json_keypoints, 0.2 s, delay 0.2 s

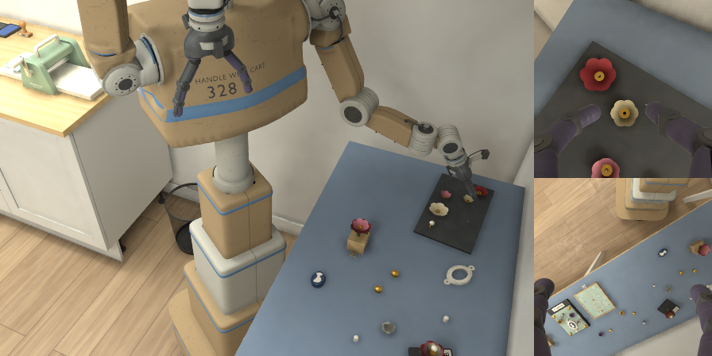R 299 -175 608, 0 0 -100, 0 100 0, 126, tips 0 -74 146, 0 74 147. L 406 609 60, 23 46 -86, 89 -46 0, 42, tips 0 30 146, 0 -29 146. Base. Camera 1043 -509 1148, -63 38 -68, 52 85 0
{"right": {"points": [299.0, -174.7, 728.2, 298.7, -247.7, 608.2, 298.8, -101.6, 608.2], "thumb": [0.0, -74.4, 146.1], "index": [0.0, 73.6, 146.7]}, "left": {"points": [377.7, 554.3, 163.1, 433.5, 595.1, 60.2, 378.0, 623.8, 60.3], "thumb": [0.0, 30.0, 146.2], "index": [0.0, -29.1, 146.4]}, "base": [0.0, 0.0, 0.000]}

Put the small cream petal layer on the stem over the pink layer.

{"right": {"points": [299.0, -174.9, 728.1, 298.8, -247.8, 608.0, 298.9, -101.7, 608.3]}, "left": {"points": [377.8, 553.2, 142.9, 433.6, 594.0, 39.9, 378.3, 622.6, 40.1], "thumb": [0.0, 29.6, 146.2], "index": [0.0, -28.6, 146.4]}, "base": [0.1, 0.0, 0.000]}
